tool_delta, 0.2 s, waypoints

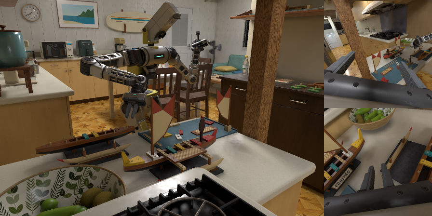R -153 355 1043, -19 61 -77, -97 0 24, 18. L 282 65 1700, 0 7 -100, -92 38 2, 110. Base. Camera 1276, 0 29 96, 100 0 0

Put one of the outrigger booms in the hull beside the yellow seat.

R488474489485499511500 L500500500 B500500500
